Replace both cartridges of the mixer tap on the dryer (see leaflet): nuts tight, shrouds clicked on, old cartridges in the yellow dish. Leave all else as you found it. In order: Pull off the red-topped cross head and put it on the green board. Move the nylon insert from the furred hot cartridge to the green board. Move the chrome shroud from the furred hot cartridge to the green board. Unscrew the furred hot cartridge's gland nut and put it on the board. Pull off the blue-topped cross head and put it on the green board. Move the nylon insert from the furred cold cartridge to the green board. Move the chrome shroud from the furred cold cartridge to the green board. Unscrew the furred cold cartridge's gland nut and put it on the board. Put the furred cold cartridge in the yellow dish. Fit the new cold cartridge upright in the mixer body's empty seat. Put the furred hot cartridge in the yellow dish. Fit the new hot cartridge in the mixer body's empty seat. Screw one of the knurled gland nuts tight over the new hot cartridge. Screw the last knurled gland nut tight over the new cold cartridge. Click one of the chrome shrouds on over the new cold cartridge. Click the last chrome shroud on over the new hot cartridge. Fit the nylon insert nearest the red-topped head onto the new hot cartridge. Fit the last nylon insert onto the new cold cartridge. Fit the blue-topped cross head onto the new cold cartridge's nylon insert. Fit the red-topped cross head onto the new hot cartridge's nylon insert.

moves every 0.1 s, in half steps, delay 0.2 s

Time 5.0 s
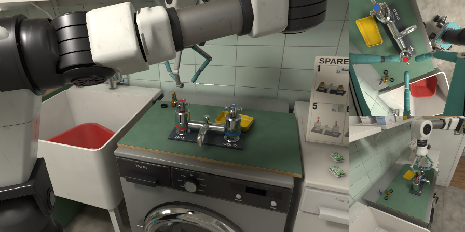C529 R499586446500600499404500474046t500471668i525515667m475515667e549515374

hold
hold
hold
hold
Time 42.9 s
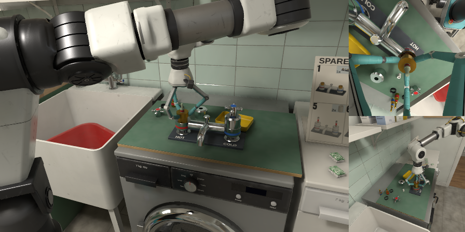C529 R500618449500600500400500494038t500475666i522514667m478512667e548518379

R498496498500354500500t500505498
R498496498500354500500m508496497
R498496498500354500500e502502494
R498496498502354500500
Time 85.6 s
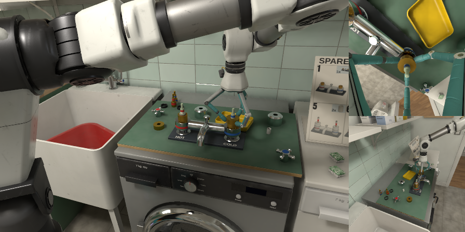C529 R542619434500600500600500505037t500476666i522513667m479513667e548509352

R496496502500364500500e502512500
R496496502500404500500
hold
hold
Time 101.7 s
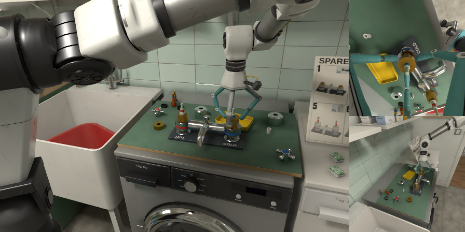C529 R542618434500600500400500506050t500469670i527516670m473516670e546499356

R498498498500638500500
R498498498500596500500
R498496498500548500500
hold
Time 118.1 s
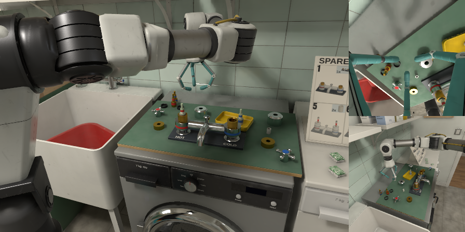C529 R511615505499600500508500400043t500472667i524514667m476514667e531543418

R415520581
R426526570502498498500
R449530547
R468530526
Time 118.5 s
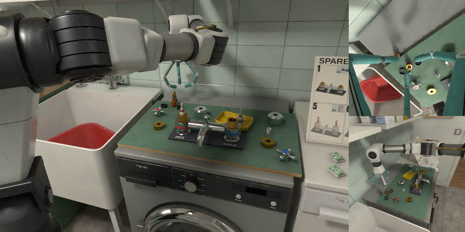C529 R496619521499600499509499400043t500472667i524514667m476514667e516547433

R487522509
hold
R498500498
hold
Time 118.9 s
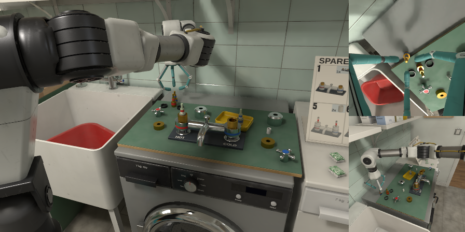C529 R492624525500600500509500400043t500472667i524514667m476514667e511549436

R498496498500500500500
hold
hold
R496512496t500502500i498499500m502499500
R494526496t500504500i496498500m504497500
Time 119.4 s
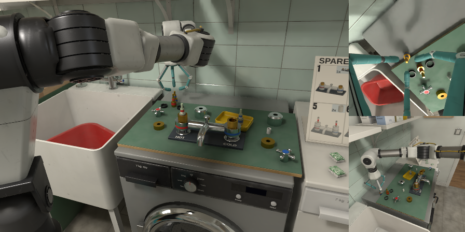C529 R492624525500600500509500400043t500472667i524514667m476514667e511549437

R494540496t500504500
R496542498t500504500i496498500m504498500
R498538498t500504500i496498500m504498500
R498530498t500504501i496498501m504498501
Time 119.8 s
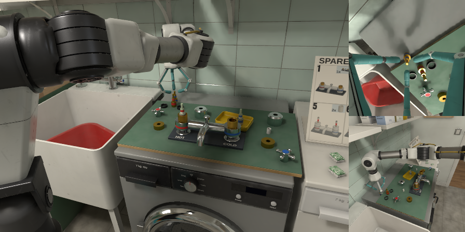C529 R491629525500600500509500400035t500476667i521512667m480512667e510551437

R496516496t500504501i496498501m504498501
R498506496t500505500i496497500m504498500
Rt500505500i495497500m504497500
Rt500505500i495497500m504497500
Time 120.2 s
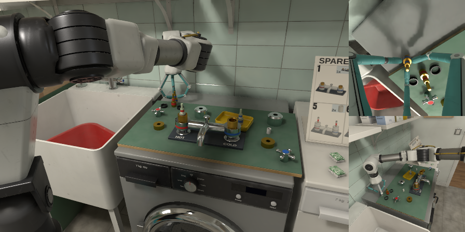C529 R491635525500600500509500400024t500481668i516509668m484509668e509553437

Rt500505500i495498500m504497500
Rt500505500i495497500m504498500
Rt500505500i499499500m505498500
Rt500501499i498498498m502499499
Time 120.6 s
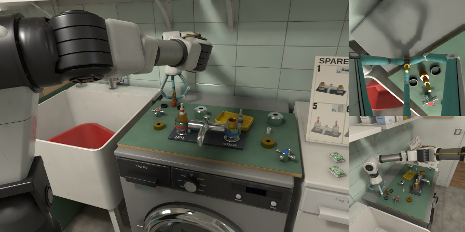C529 R491635525500600500509500400012t500488668i511506668m489506668e509553436

Rt500503497i495497496m505497496
R498494498i494496496
R498476494i494497497
R503454488m504498498
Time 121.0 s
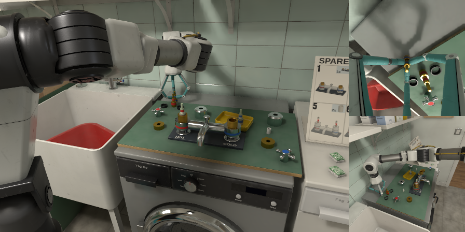C529 R491635525500600500509500400010t500488667i510506667m490506667e509553437

R514434467
R530424444t500504498
R543424416m505497497
R554432399
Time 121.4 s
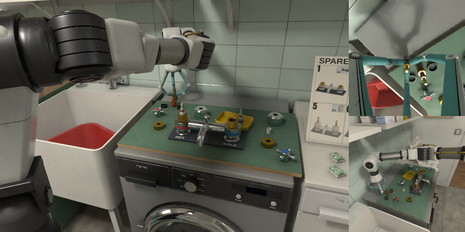C529 R493627522500600500509500400010t500489667i510506667m490505667e516550432

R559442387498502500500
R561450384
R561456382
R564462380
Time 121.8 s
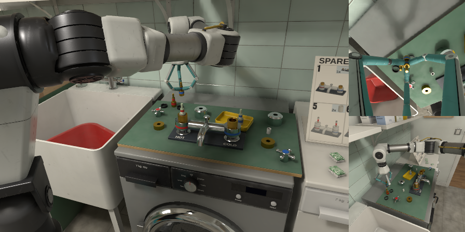C529 R503616505500600501508501400010t500489667i510506667m490505667e532542416

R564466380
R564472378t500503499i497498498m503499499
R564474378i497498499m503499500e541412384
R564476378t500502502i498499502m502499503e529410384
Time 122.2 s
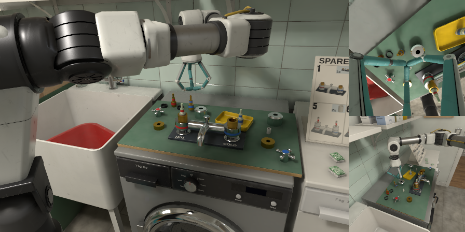C529 R514610484501600501508500400001t500492665i505503665m494503665e544529396

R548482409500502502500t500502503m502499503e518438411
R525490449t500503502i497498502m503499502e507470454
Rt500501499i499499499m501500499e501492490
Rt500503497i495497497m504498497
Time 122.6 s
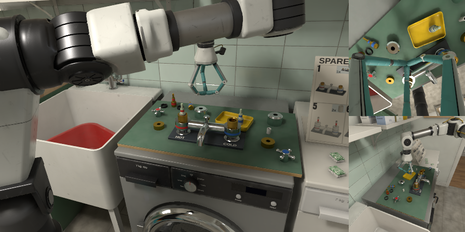C529 R525606465500600501508501400000t500493668i505503668m495503668e548517379

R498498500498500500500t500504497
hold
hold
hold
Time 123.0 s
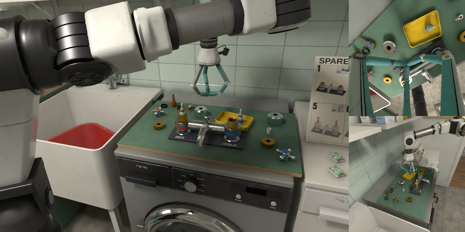C529 R525607464500600500507500400000t500494667i505503668m495503667e548517379

R493490512t500502499i497498498m503498499
R488484527t500496500i503502499m497502500
R476488557t500490500i509505499m491505500
R469498582500502500500t500488500i511506500m489506500
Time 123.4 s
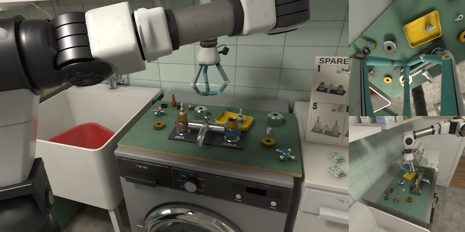C529 R524605466500600500507500400000t500493667i505503668m495503667e548518381

R462512602
R459522612500504498500
R457532614m499501500
R457540612502504498500
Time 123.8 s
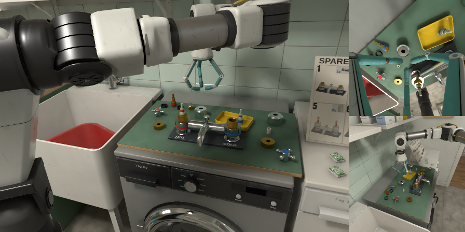C529 R519607483499600499506499400024t500482668i516509668m484509667e543531397

R459554606
R462566598502502498500
R469576582502502498500
R476584563
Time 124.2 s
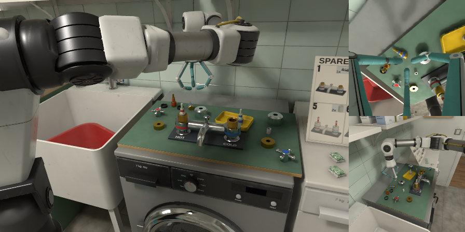C529 R512617503499600499504499400024t500481668i516509668m484509667e532544416

R486576537
R493560516504502498500
R498534504
R500514498
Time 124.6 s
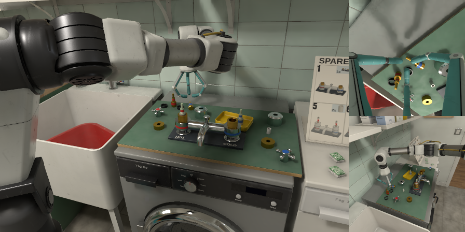C529 R508631512500600499503499400024t500481668i516509668m484509667e524551424

hold
hold
hold
hold
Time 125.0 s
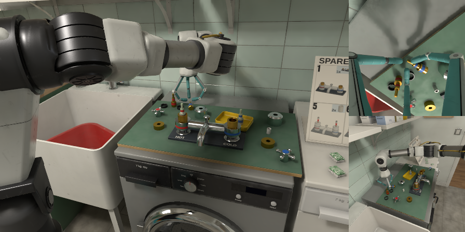C529 R508633512500600500503500400024t500481668i516509668m484509667e524552423

hold
R498496496
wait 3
R500506496
R500518496
R500524496
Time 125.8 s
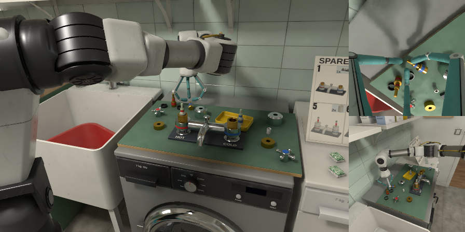C529 R509633512500600500503500400024t500481668i516509668m484509667e524552423

R498522498
R498514498
hold
hold
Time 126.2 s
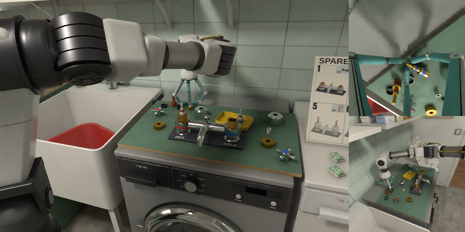C529 R509637512500600500503500400024t500481668i516509668m484509667e524554423

hold
Rt500503500i497499500m502499500
Rt500505500i495498500m504498500
R498496496t500505500
Rt500505500i496497500m504498500
Rt500505500i496497500m504497500
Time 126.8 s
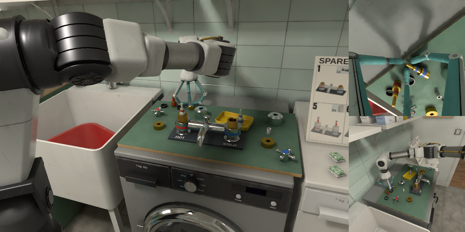C529 R509638512500600500503500400017t500485668i513508668m487508667e524554423

R498496496t500505500i496497500m504497500
Rt500505500i495498500m504497500
Rt500505500i499500500m500501500
Rt500501499i498499499m502500499
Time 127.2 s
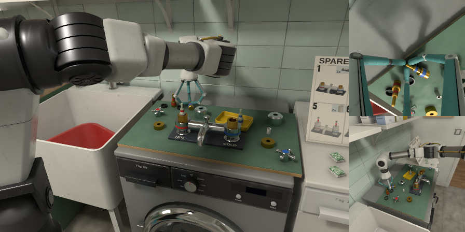C529 R509638512500600500503500400007t500491668i509504668m490505668e524554423

Rt500502498i495497497m505498497
hold
Rt500502499i495498497m505497497
hold
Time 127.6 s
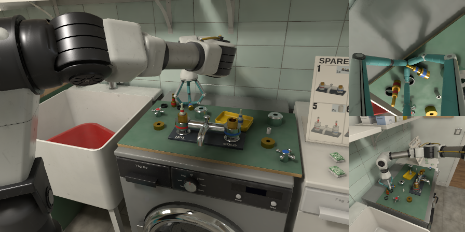C529 R509638512500600500503500400004t500493667i508504668m491505667e524554423

Rm505498498
R498486494
R499474490
R499464488
R499464486
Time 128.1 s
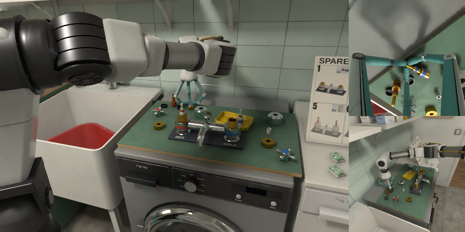C529 R509637511500600500503500400004t500493667i508503668m491504667e525553423

R499464484
R497466480498500500500
R497468478i495499497m505498497
R499470476
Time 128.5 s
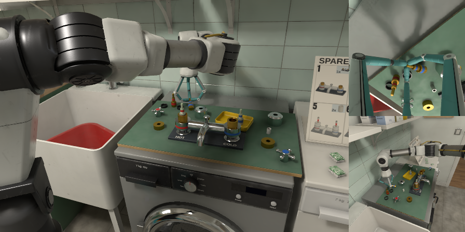C529 R509631509500600500503500400003t500494667i508503668m491504668e527550421

R500472474
R500476472t500502499i497498499m503499499
R498478472
R498480472t500503501i497498501m503498501
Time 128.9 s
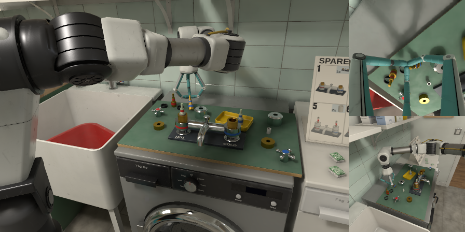C529 R509626505500600500503500400000t500495666i505504666m494503666e530548417

R498482470
R498486468t500500501i500499500m500500501
R500488466t500503498i496497497m504498497
R498492468m504498497
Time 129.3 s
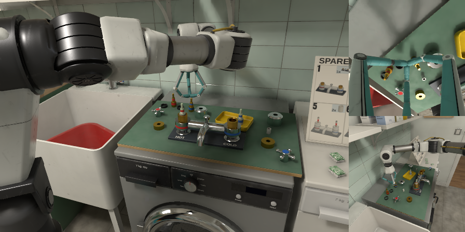C529 R509624500500600500503500400000t500495668i505503669m494503668e533545414

R499494476
hold
hold
hold
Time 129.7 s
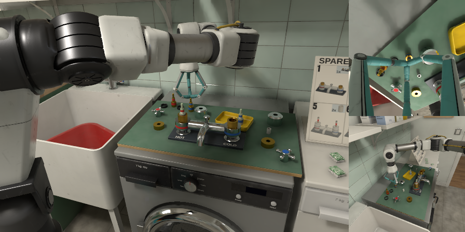C529 R509623496500600500503500400000t500495668i505503668m494503668e536544410

R498490498t500502498i496498498m503498498
R498484498500498500500t500494499i503502499m497502499
R498484496502488500500t500483500i513508500m487508500
R498490494502478500500t500483500i519511500m482511500
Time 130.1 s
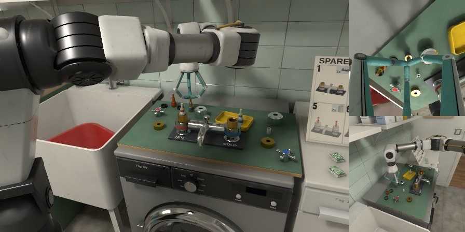C529 R509622496500600500503500400000t500495667i505503668m494503668e536543410

R498494494500470500500t500483501m485509501
R498494494500466500500
R496496496500466500500
R498496494500466500500
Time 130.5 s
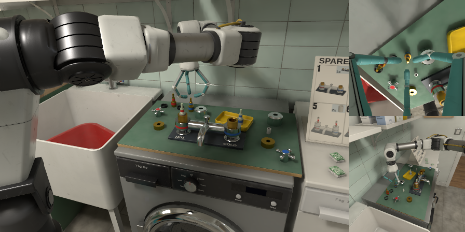C529 R509621495500600500516500401040t500474667i523513668m477514668e536543410

R498496494500466500500
R498494494500466500500
R498494494500466500500
R498496494500468500500
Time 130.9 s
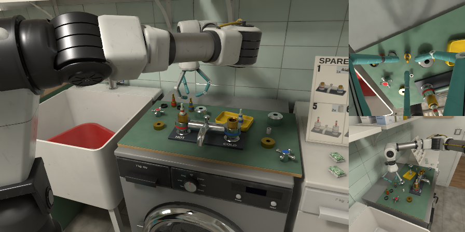C529 R509621495500600500537500407044t500472668i524514668m476514668e537542409

R498496496500478500500
hold
hold
hold
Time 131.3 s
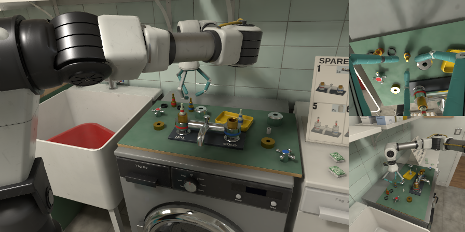C529 R509620494500600500552500415044t500472668i524514668m476514668e537542409

R498512498t500503500i497498500m503498500
R498526500t500505500i496497500m504497500
R498540500t500505500i496497500m504497500
R498544500t500505500i495498500m504497500
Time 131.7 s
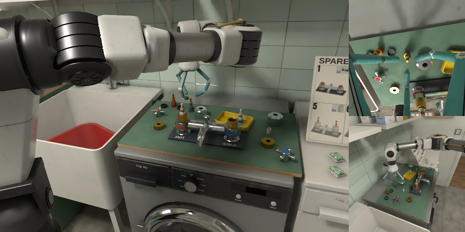C529 R509622494500600500553500415038t500474668i522513668m478513668e536543409

R498540498t500505500i495498500m505498500
R498530498t500505500i495498500m505498500
R500516498t500505500i496497500m505498500
Rt500505500i496497500m504497500
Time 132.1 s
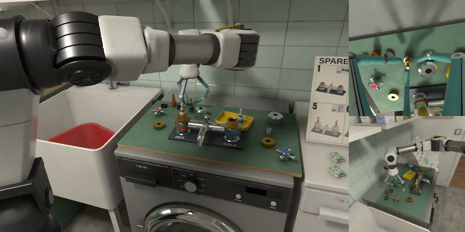C529 R509630495500600499553500415025t500481668i516510668m484510668e536545410

Rt500505500i496497500m504497500
Rt500505500i496498500m504497500
Rt500505500i495498500m504497500
Rt500505500i499500500m505498500
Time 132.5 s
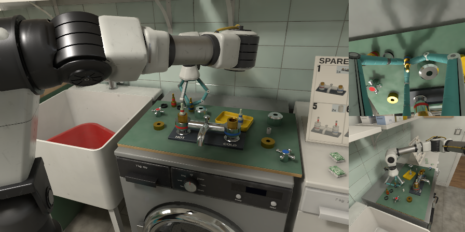C529 R509631495500600500553500415013t500487668i512507668m489506668e536546410

Rt500501499i498499499m502499499
Rt500503497i495497496m505498496
Ri494496496m505497496
Ri495497497m504498497
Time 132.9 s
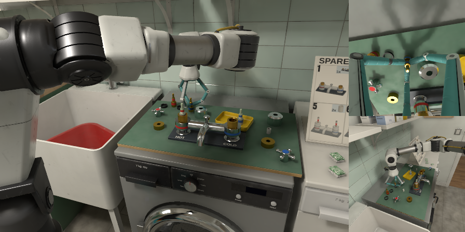C529 R509631495500600500553500415011t500489667i511506668m490506668e536546410

Rt500502499i496498498
R498486496
R498470494
R505446484
R514428469
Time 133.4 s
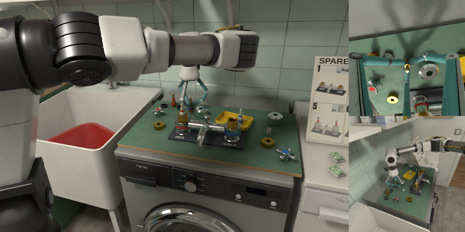C529 R509630495500600500553500415010t500489667i511506667m490506667e536545410

R525418447
R537418426t500503498i495497497m504497497
R546428409t500504498i494497497m505497497
R552438399
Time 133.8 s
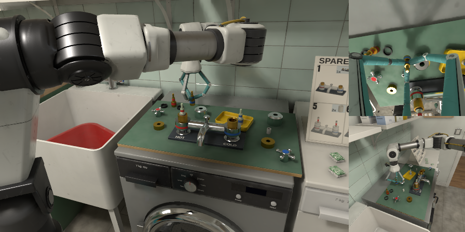C529 R512619489500600500553500415010t500489667i511506667m490506667e541536402

R555448393
R555456391e520400395
R555462389500500500500e510406396
R557468389e502416396
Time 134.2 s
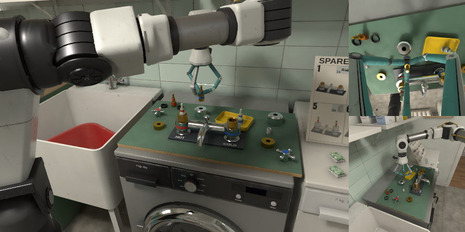C529 R522608471500600500553500415010t500489667i510506667m490505667e547518384

R559476387
R559484387
R555492393
R550502403
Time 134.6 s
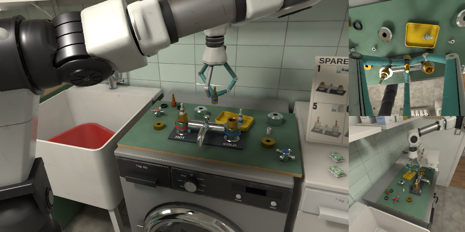C529 R532604452501600501553500415010t500489667i510506667m490505667e547503364

R537514426
R523524451
R512524475
R505514490498500500500
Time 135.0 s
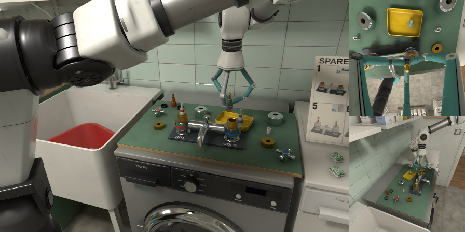C529 R541605436500600501553500415010t500489667i510506667m490505667e544496352

hold
hold
hold
hold
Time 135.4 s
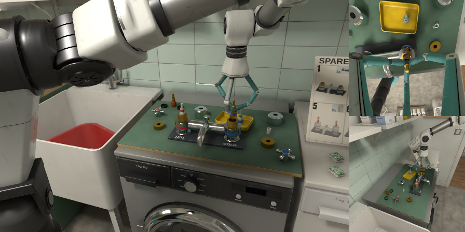C529 R542608434500600500553500415010t500489667i510506667m490505667e544497352

hold
hold
R496498502
hold
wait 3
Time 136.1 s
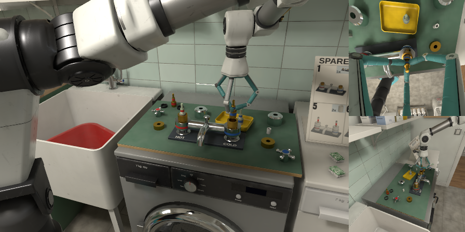C529 R542608434500600500553500415010t500489667i510506667m490505667e545497353

R498506498
R498516496
R498524496e508518506
R498528498
R498526500
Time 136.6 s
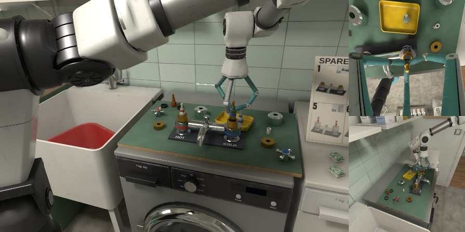C529 R542610434500600500553500415010t500489667i510506667m490505667e545498353

R498526500
hold
R496506498m506498497
hold
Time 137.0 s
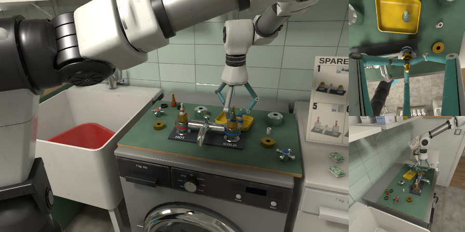C529 R542615434500600500553500415010t500490667i510506667m490505667e546500355

hold
hold
Rt500502499i497498499m503499499
R498496500t500499500i499500500m500500501
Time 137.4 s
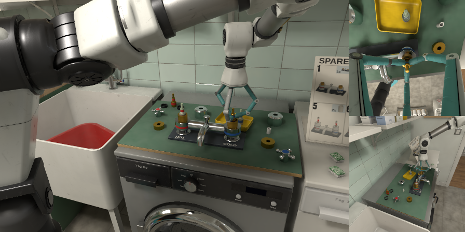C529 R542615434500600500553500415011t500489667i511506668m490506668e546500355

Ri501500500m499500500
Rt500498500i501501500m498501500
R498496498t500498500i502501500
R498492498t500497500i502502500m498502500
R498474498t500492500i507504500m493504500
R496456500t500487500i511507500m489507500
R492444502t500488500i510506500m489506500
